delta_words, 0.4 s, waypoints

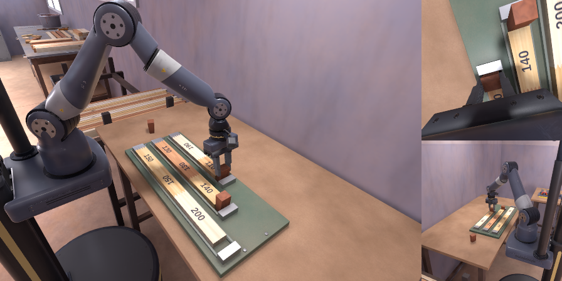R 55 527 632, 11 98 -15, -79 0 -61, 35. Base. Camera 590, 1 54 84, 100 -2 0

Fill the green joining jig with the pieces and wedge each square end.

R down 3 tipaway 0 open 27 B500500500
